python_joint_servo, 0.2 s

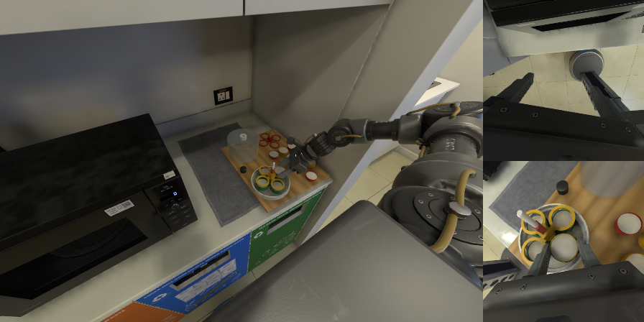R joints 82 83 -112 105 -29 9 -118, 457 -460 1001, 39 44 -81, 74 -67 0, 51. L joints 154 50 -123 136 -76 40 150, 350 330 1313, 0 0 -100, -34 -94 0, 110. Torso joints 888. Base. Head -32 46. Camera 119 -43 1585, 59 -37 -72, -53 -85 0
right.servo_j([1.428, 1.441, -1.953, 1.831, -0.511, 0.152, -2.052])
right.gripper.move(0.051)
left.servo_j([2.686, 0.870, -2.144, 2.376, -1.324, 0.702, 2.611])
left.gripper.move(0.110)
torso.move(0.888)
base.move(0.000, 0.000, 0.000)
head.move(-0.557, 0.803)

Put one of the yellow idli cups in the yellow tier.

right.servo_j([1.425, 1.439, -1.954, 1.828, -0.507, 0.152, -2.053])
right.gripper.move(0.047)
base.move(0.000, 0.000, -0.001)
